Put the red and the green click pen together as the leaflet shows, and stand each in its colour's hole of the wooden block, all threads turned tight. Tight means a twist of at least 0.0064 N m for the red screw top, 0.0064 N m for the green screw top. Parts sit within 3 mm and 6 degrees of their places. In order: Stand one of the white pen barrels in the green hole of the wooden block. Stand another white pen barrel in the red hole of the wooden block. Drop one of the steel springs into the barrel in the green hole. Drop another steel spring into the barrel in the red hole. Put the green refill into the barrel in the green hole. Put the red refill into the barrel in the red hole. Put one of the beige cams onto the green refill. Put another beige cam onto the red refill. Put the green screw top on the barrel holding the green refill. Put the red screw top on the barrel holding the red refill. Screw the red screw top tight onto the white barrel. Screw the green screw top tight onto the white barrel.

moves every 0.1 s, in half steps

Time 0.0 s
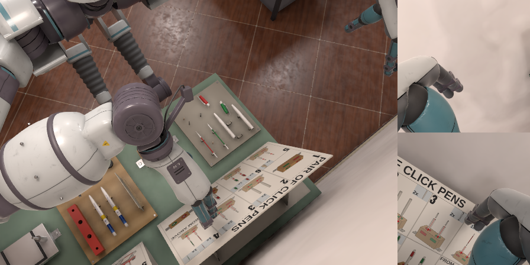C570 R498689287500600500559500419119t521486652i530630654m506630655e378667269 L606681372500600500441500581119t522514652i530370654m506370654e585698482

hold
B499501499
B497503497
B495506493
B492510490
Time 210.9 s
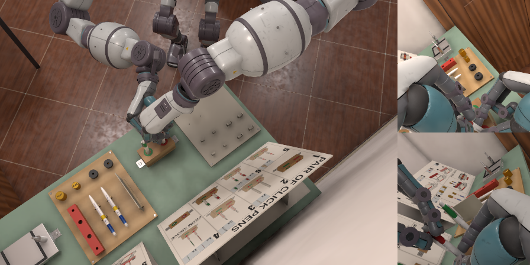C570 R474740334560525424421501439000t522544653i524570655m509555580e381771459 L477723332501600499586499551000t521453653i533435654m509430654e595663406

L501502496502570501500e479558477
L499502496502572501500
L499502498502580501500e445542468
L499502498502588499500
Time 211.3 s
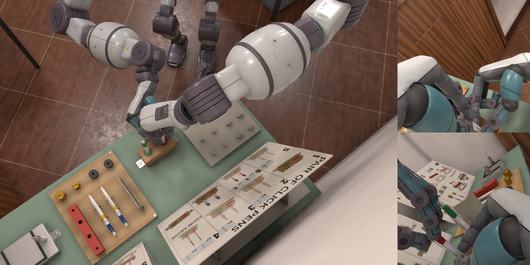C570 R474740334560525424421501439000t522544653i524570655m509555580e381771459 L478723332501600499600499506000t521453653i533435654m509430654e588674401

L499500496502594499500
L496502495504600499500e378520460
L495502497503604497500
L493500498501604496500e357494474
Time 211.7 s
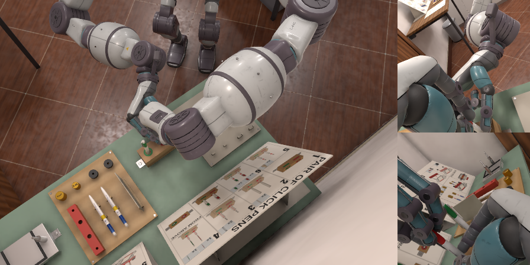C570 R474740334560525424421501439000t522544653i525570655m509555580e381771459 L478723331499600499573500431000t521453653i533435654m509430654e565679393

L496502499501578496500
L498500501503536495500
hold
hold
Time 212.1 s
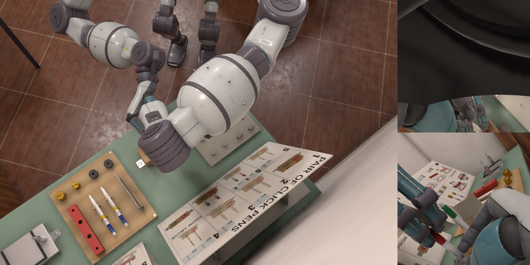C570 R474740334560525424421501439000t522544653i525570655m509555580e381770459 L477723331500600500544500410000t521453653i533435654m509430654e551679391

hold
L498500501500500500500t500496499i500501500m499502499
Lt500503500i500494501m500497500
Lt500510500i500489501m500492500
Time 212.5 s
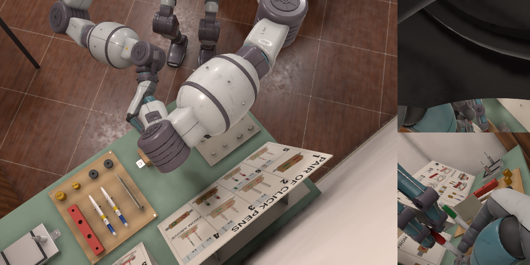C570 R474740334560525424421501439000t522544653i525570655m509555580e381770459 L477723331500600500544500410001t521453653i534434654m509429654e551679391

Lt500511500i500488501m500491500
Lt500509500i501487500m500491500
Li500493499m500496500
Li500497499
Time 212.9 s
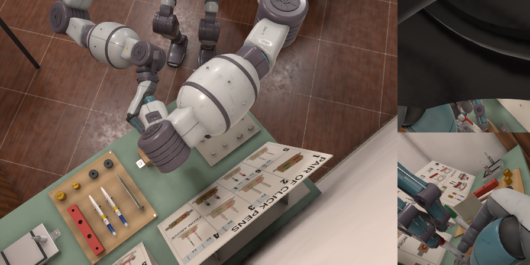C570 R474740334560525424421501438000t522544653i525570655m509555580e381770459 L477723331500600500544500410024t521464653i534419655m509419654e551679391

hold
L500500500500472500500
L501502502499430498500e591504513
L505500503500404500500e628498524
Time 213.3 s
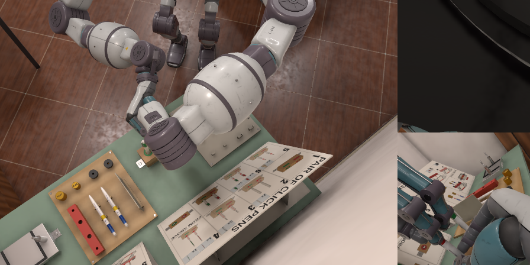C570 R474740334560525424421501438000t522544653i525570655m509555580e381771459 L477724331502600499565498424025t521464653i534419654m509419654e559679392

L505498503499396502500
L503496503499398504500e625486537
L499496504499404504500
L499498504497410505500e588462539
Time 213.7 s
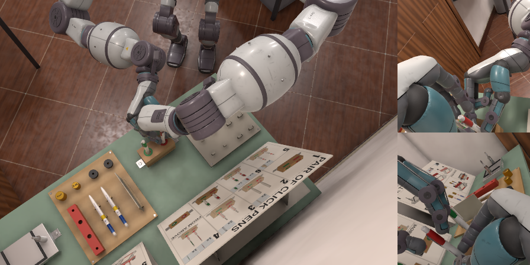C570 R474740334560525424421501438000t522544653i525570655m509555580e381771459 L477723331503600500598497480025t521464653i534419654m509419654e583675399

L501500504497418505500
L501498504497424503500
L499498502499428502500e529440527
L498498501499432502500
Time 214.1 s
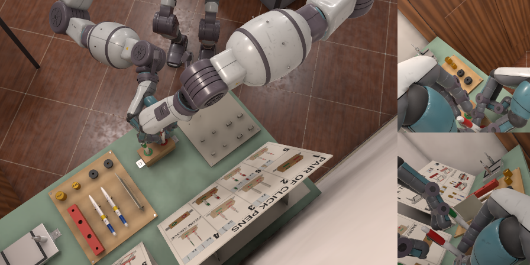C570 R474740334560525424421501438000t522544653i525570655m509555580e381771459 L477723332501600501589498546025t521464653i534419654m509419654e593664405

L498498501498434501500
L499500502498434501500
L499500502498432501500e490482501
L498500501498432499500e488522487
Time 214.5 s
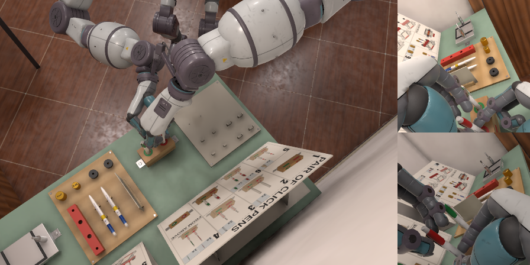C570 R474740335560525424421501438000t522544653i525570655m509555580e381771459 L477723333500600502556499583025t521464653i534419654m509419654e592655407

L498500499498426499500e474544474
L496498499498412499500e449536467
L494500500499400496500
L493498498499396496500e399480469
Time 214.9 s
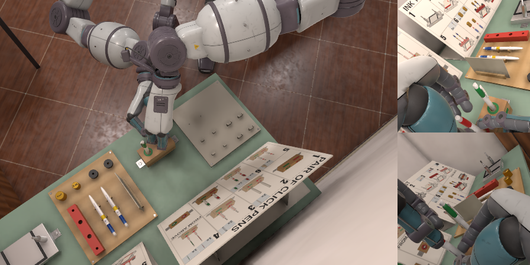C570 R474740334560525424421501439000t522544653i525570655m509555580e381770459 L476723332499600502495498600025t521464653i534419654m509419654e583662401

L494498500499394496500e388466474
L497498497498394494500e381468478
L497496497498394494500e380480480
L496502499501394496500e377466492
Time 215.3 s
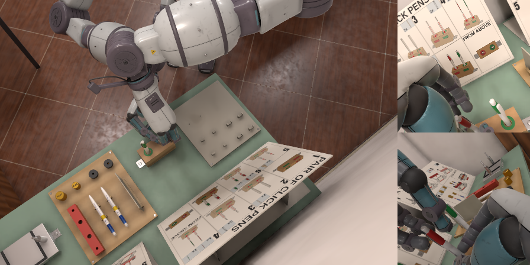C570 R474740335560525424421501439000t522544653i525570655m509555580e381771459 L475723332498600501425498567025t521464653i534419654m509419654e560657397

L497500497501396496500e368442505
L497494497500396494500e379466506
L497492497501394496500e400506500
L501498496501394498500e412520496
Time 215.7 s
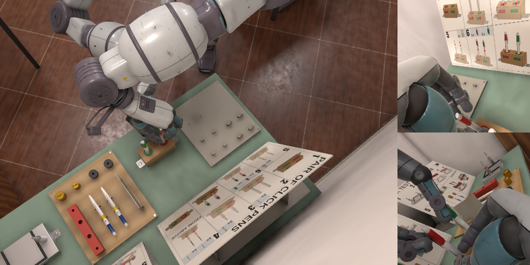C570 R474740335560525424421501439000t522544653i525570655m509555580e381771459 L474723332498600500400498494025t521464653i534419654m509419654e537651397

L501500496501408498500e424508503
L499496498499448498500
L498494501499484498500e480498502
hold
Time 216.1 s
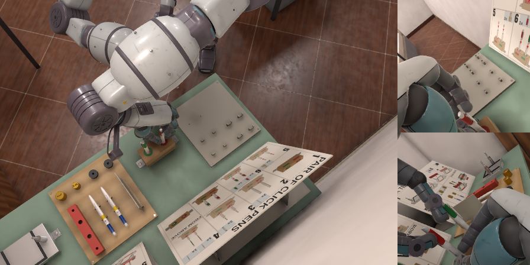C570 R474740334560525424421501439000t522544653i525570655m509555580e381771459 L475723331499600499412499452025t521464653i534419654m509419654e527652397

hold
hold
hold
L500502500
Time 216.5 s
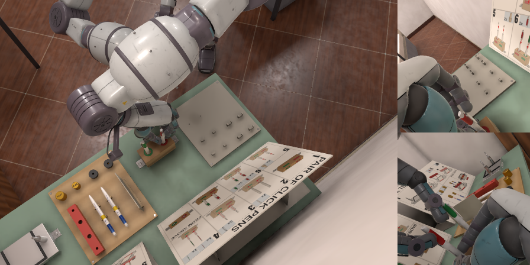C570 R474740334560525424421501439000t522544653i525570655m509555580e381771459 L475723331500600500412499453025t521464653i534419654m509419654e527652397

hold
hold
hold
Lt500498500i500501500m500502500
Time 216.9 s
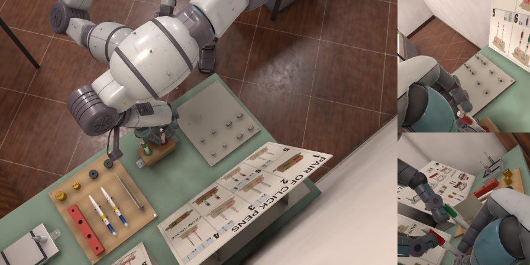C570 R474740334560525424421501439000t522544653i525570655m509555580e381771459 L475723331500600500412499453025t521464653i534419654m509419654e527652397

Lt500495500i500504500m500504500
hold
Lt500496500i500504500m500504500
Lt500497500i500504500m500504500
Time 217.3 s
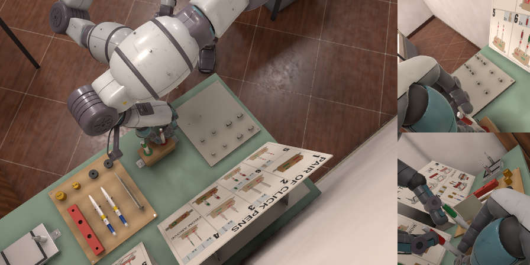C570 R474740334560525424421501439000t522544653i525570655m509555580e381771459 L475723331500600500412499453016t522459653i534423654m509423654e527652397

Lt500497500i500504500m500504500
Lt500497500i500504500m500504500
Lt500497500i500499500m500505500
Lt500496500i500499500m500505500
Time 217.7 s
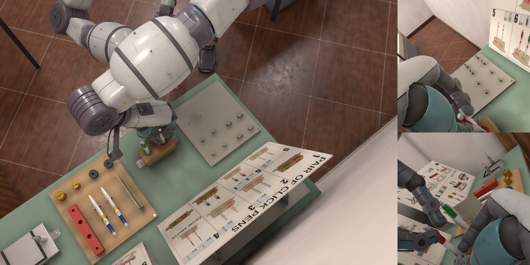C570 R474740334560525424421501439000t522544653i524570655m509555580e381771459 L475723331500600500412499453009t522456653i534426655m509428654e527652397

Lm500499500
Lt499496500
Lt499496500
Rt500506499i501494498
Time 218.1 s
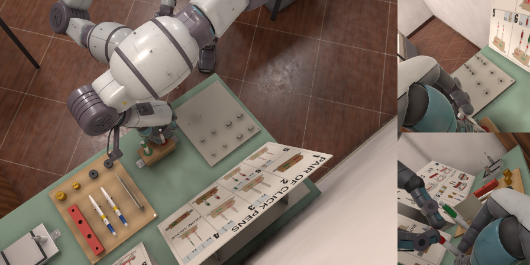C570 R474740334560525424421501439000t522544653i524570655m509555580e381771459 L475723331500600500412499453006t521452653i534425655m509427655e527652397

Lt501500500m500501500
Lt501498499i499502499m500502499
Lt501495498i499504499m499504499
L500500500500512500500t501492497i499505499m499505498
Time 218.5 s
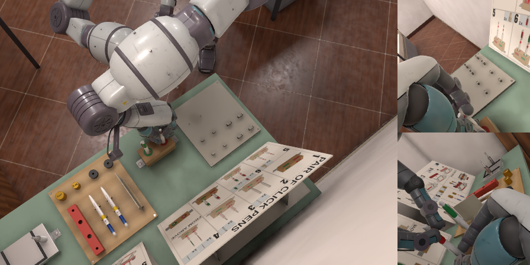C570 R474740334560525424421501438000t521544653i524570655m509555580e381771459 L475723331500600500412499453003t522450653i534425654m509428654e527652397

L501500502500552500500e526468509
L501500504500588500500
L502498506500602500500e561446516
L503500503501604502500i499504499
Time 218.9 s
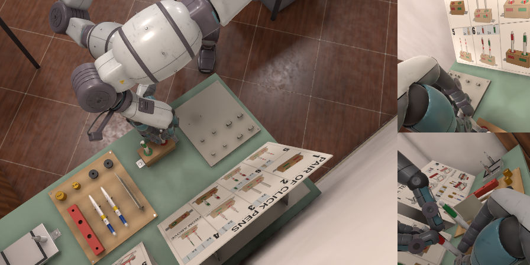C570 R474740334560525424421501438000t521544653i524570655m509555580e381771459 L474723332500600500400500506000t521447652i533427654m508431653e535644400

L505500503501606502500e592460517
L505500503501606502500e612494507
L503500503499604502500e633534499
L504502501499604502500
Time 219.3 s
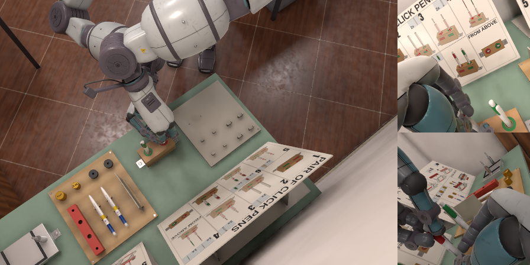C570 R474740334560525424421501438000t522545653i524570655m509555580e381770459 L475723332501600501434500575000t521448652i533427654m508431653e558642401

L506502500501606502500
L504500501501604504500e617524523
L506502500501598504500
L506500500499592504500e588540518
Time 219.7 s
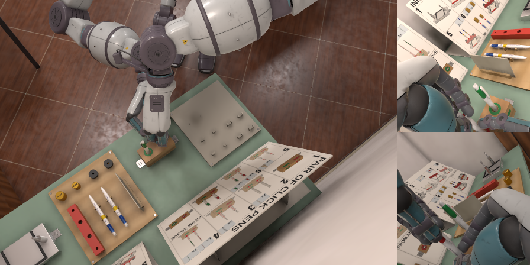C570 R474740334560525424421501439000t522545653i524571655m509555580e381770459 L476723333502600501506499600000t521448652i533428654m508431653e581648405

L506502498502584506500m501500501
L503500497502574506500e553540510
L503500497501570504500
L501500498501568504500
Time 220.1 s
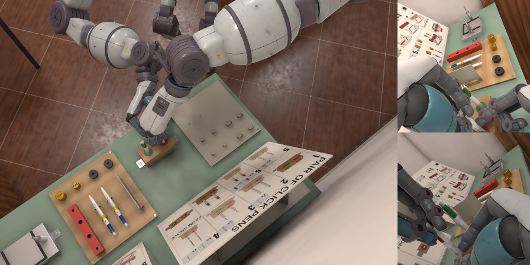C570 R474740335560525424421501439000t521545653i524571655m509555580e381771459 L476723332502600500560499580000t521448652i533428654m509431654e592656407

L503502497501566504500e515540496
L503502497503566503500
L501500498502568501500e494548485
L501502496502570501500
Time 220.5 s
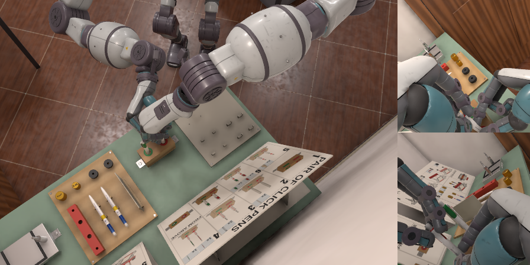C570 R474740335560525424421501439000t521545653i524571655m509555580e381771459 L477723332501600499591499541000t521448652i533428654m509431654e594666405

L499500496502572501500
L499502498502578501500e447548467
L499500498502586501500
L499500496502594499500e406530462
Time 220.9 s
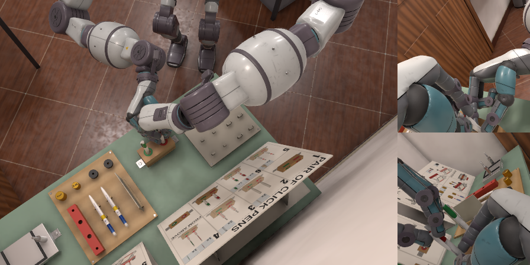C570 R474740335560525424421501439000t521545653i524571655m509555580e381770459 L477723331500600498599500484000t521448652i533428654m509431654e584676399

L499502496503600497500
L497500497503604497500i500504499m500501499e365506466
L496500499503606497500
L496500501501582498500
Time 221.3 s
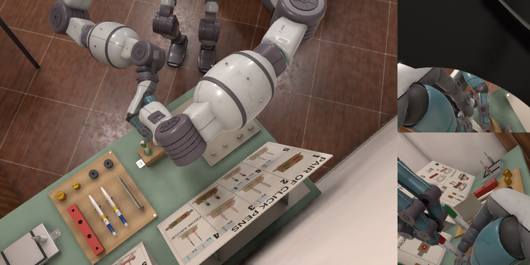C570 R474740335560525424421501439000t521545653i525570655m509555580e381770459 L477723331499600499559500420000t521448652i534428654m509431654e558679392

L496500501501540496500
hold
hold
L501500502501500498500
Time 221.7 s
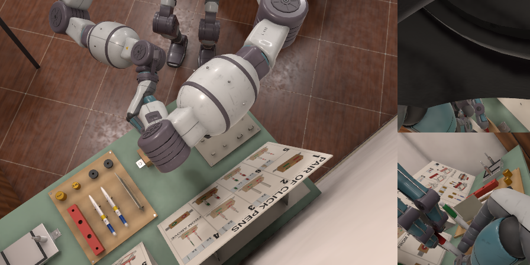C570 R474740335560525424421501439000t521544653i525570655m509555580e381770459 L477723331500600499544499410000t522448652i534428654m509431653e551679391

hold
hold
R501502498
Lt500497499i499502499
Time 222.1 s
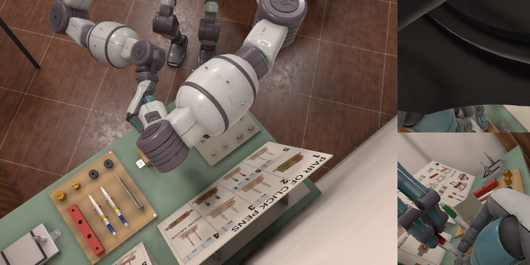C570 R474740335560525424421501438000t521544653i525570655m509555580e381770459 L477724331500600499544499410000t521448652i534428654m509431653e550679391

Lt500499500i500501500m500501500
Lt500501500i500499500m500499500
hold
Lt500501500i500498500m500498500
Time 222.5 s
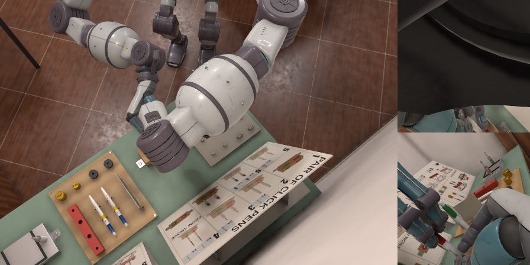C570 R474740335560525424421501438000t521544653i525570655m509555580e381771459 L477723331500600499544499410001t521450652i534428654m509431653e550679391

Li500498500m500498500
Lt500505500i500494500m500494500
Lt500513500i500491500m500490501
Lt501515500i500493500
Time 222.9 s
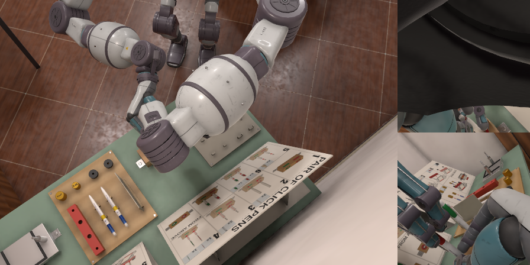C570 R474740335560525424421501438000t521544653i525570655m509555580e381771459 L477723331500600499544499410012t521456652i534422654m509425654e551679391

Lt500510501i500497501
Lt500503500i500501500
Lt500499500
L500500500500476500500e530494504
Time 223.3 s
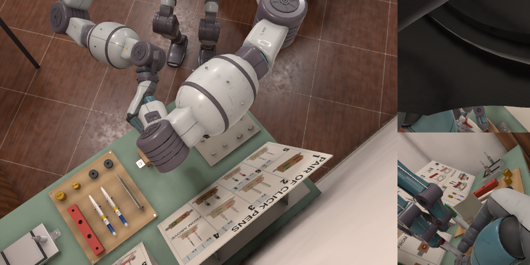C570 R474740334560525424421501438000t521544653i525570655m509555580e381771459 L477723331500600499544499410025t521465653i534419655m509420654e551679391

L500500500500434500500
L506500500498406501500e622500519
L507500502499396502500e635494530
L504498505499396504500
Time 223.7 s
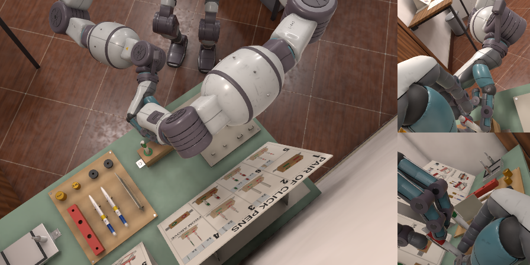C570 R474740334560525424421501438000t521544653i525570655m509555580e381771459 L477724331503600499588497452024t522464653i534420654m509420654e572678395

L499498504499402504500e612476541
L499498504499410504500
L501498504497418505500e568456535
L501500502497424505500
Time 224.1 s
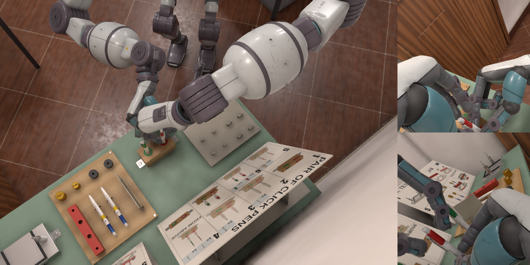C570 R474740334560525424421501438000t521544653i525570655m509555580e381771459 L477723332502600501598498519024t522464653i534420654m509420654e590670402

L501500502499428502500
L499500502499432502500e517438524
L499500502496434501500
L501498502498434501500
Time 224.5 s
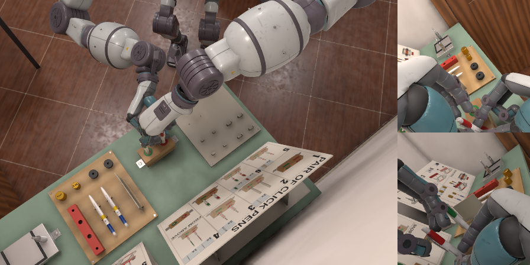C570 R474740334560525424421501438000t521544653i525570655m509555580e381771459 L477723332501600501576499565024t522464653i534420654m509420654e593658407

L498500501498432501500e490480501
L498500501498430499500e485522485
L498502499498426499500e478548475
L498502499499414498500e453540468
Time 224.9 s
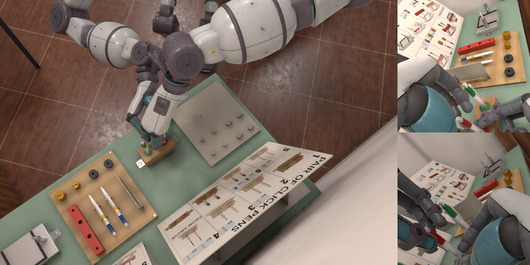C570 R474740335560525424421501439000t521544653i525570655m509555580e381771459 L476723332499600501533499594024t522464653i534420654m509420654e590660405

L496500499499402498500
L494498500499396496500
L494498500498394494500e388470472
L495500497498394494500e379462478
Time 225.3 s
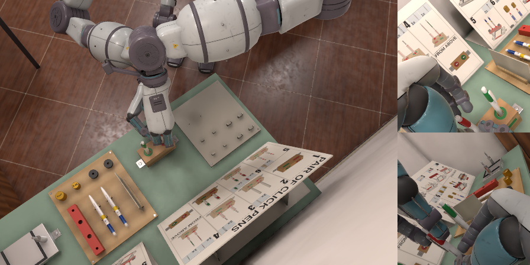C570 R474740335560525424421501439000t521544653i525570655m509555580e381770459 L475723332498600502459498591024t522464653i534420654m509420654e573659399

L497498497498394494500
L497500497501394496500e374466490
L497502497501396496500e369436507
L497492497501394496500e379462506
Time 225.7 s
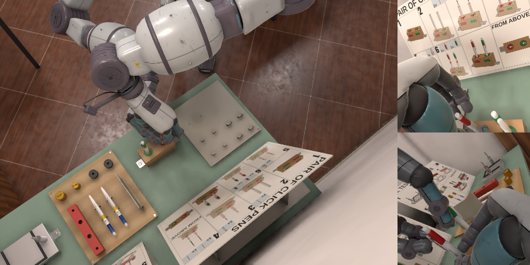C570 R474740334560525424421501439000t521544653i525570655m509555580e381771459 L475724332498600500406498535024t522464653i534420654m509420654e548651397

L499492498501394496500e399506498
L501500496501396496500e412522496
L500502494501406498500e420506504
L499498496501442498500
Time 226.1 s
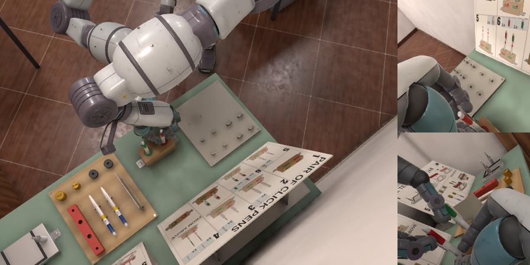C570 R474740334560525424421501439000t521544653i525570655m509555580e381771459 L475724331499600500408499460024t522464653i534420654m509420654e529652397

hold
hold
L502500499500500500500
hold
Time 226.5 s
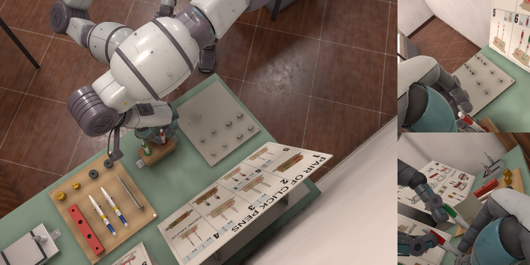C570 R474740334560525424421501439000t521544653i525570655m509555580e381771459 L475723331499600500412499452024t522464653i534420654m509420654e527653397

hold
Li500501500m500502500
Lt500497500i500504500m500505500
Lm500505500
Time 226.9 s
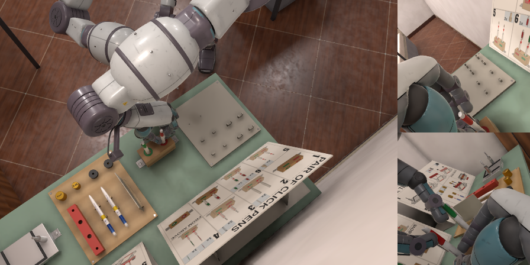C570 R474740334560525424421501438000t521544653i525570655m509555580e381771459 L475723331499600500412499452022t522464653i534421654m509421655e527653397

Li500504500m500505500
Rt502505498m500501500 Lt500497500i500498500m500505500
Lm500505500
Lt500497501m500505500
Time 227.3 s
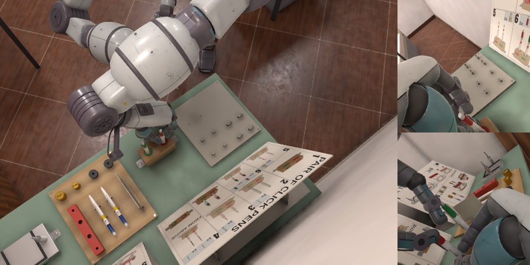C570 R474740334560525424421501439000t522544653i525570655m509556580e381771459 L475723331499600500412499452015t522460653i534422654m509428655e527653397

Lt500497500m500506499
Lt500496500m500506500
Lt499495500m500505500
hold
